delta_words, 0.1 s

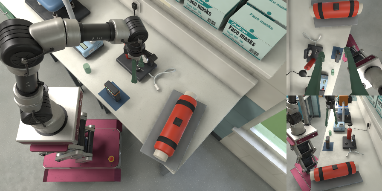R -15 846 476, 3 100 -4, -35 -2 -94, 71. Camera 1224, 1 92 40, 100 -1 0

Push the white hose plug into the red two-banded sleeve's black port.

R right 16 down 51 away 17 cw 7 tipright 1 close 5
